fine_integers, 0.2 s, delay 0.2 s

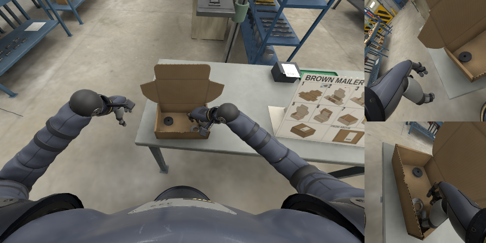R 457 -69 847, 0 0 -100, 71 70 0, 26, tips 16 19 107, 16 75 108, 6 44 73, -10 40 65, -22 40 58. L 445 237 943, -7 0 -100, -100 0 7, 57, tips 15 -11 124, 24 -82 125, 6 -83 125, -10 -40 66, -21 -39 59. Base. Head 0 59. Camera 118 0 1440, 52 0 -85, 0 -100 0
45736,-6897,84661,-12079,-28998,-34,2577,1587,1875,10653,1613,7543,10803,614,4362,7327,-960,4019,6469,-2179,3986,5760,44503,23707,94328,21888,-21827,-759,5664,1539,-1102,12412,2368,-8241,12521,585,-8290,12468,-965,-4041,6557,-2147,-3944,5932,0,0,0,14,10227

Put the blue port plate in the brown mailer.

45418,-8690,90672,-14111,-27931,290,2636,1578,1825,10651,1594,7545,10796,616,4366,7332,-960,4019,6577,-2086,3885,5917,44488,23721,94306,21889,-21826,-760,5655,1548,-1063,12415,2366,-8284,12521,584,-8277,12467,-966,-4043,6526,-2127,-3939,5905,15,0,0,-1,10225
